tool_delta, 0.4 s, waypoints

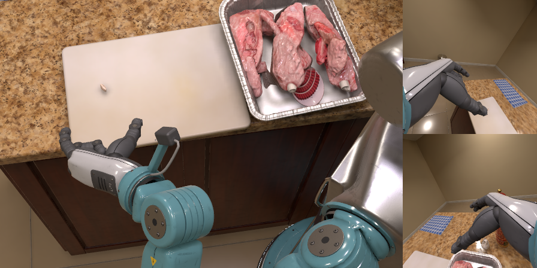R 228 785 866, -84 54 -6, -11 -5 99, 96, tips 15 -12 123, 21 106 124, 4 106 125. L -147 785 389, -7 51 85, 99 -5 11, 63, tips 15 6 124, 15 -98 125, 6 -44 74. Camera 1137, 0 90 44, 100 0 0

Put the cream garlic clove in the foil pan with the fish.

R500500500 L478491587513496492471t500479500i500521500m500500500
